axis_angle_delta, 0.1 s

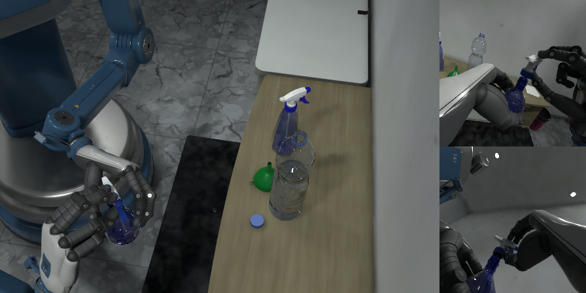R 680 -43 301, -9 99 12, -10 -13 99, 36, tips 22 38 176, 34 95 178, 9 95 177, -14 61 80, -32 60 72. L 655 -30 179, 82 -36 -46, -49 -85 -21, 68, tips 22 -20 177, 30 -108 178, 6 -111 178, -18 -106 172, -39 -106 155. Camera 1229 -154 1151, -51 35 -79, 57 82 0

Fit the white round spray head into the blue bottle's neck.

right position: -0.2 0.1 -0.4; rotation: -0.76 -0.64 0.00 2.0; gripper: 2.1; thumb: 0.1 1.6 -0.4; index: -0.1 -0.8 -0.2; middle: 0.0 -0.8 -0.3; ring: 0.0 0.0 0.0; little: 0.1 -0.1 0.0
left position: 0.0 0.0 0.0; gripper: 5.4; thumb: 0.1 -2.1 -0.3; index: 0.0 1.1 -0.1; middle: 0.0 0.8 -0.1; ring: 0.0 0.2 0.0; little: 0.0 0.0 0.0
